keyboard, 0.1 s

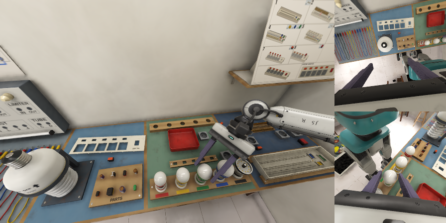R 138 436 157, -50 77 -40, -62 0 78, 62. L -368 99 79, 0 100 0, 99 0 10, 128. Base. Head -6 43. Camera 549, 0 68 73, 100 0 0

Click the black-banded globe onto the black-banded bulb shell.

R> d2 r14 w1
